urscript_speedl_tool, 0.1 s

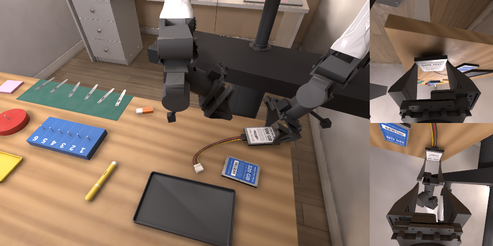R 107 387 385, 87 49 1, -3 2 100, 59. L 274 507 392, -59 81 -2, 5 1 -100, 69. Camera 530, -1 75 66, 100 2 0

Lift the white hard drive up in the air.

speedl(in_tool([-0.006, -0.014, 0.025, 0.00, 0.04, 0.03]), a=5) # right
rq_move(70) # right
speedl(in_tool([-0.100, 0.001, -0.102, -0.04, -0.02, 0.01]), a=5) # left
rq_move(54) # left
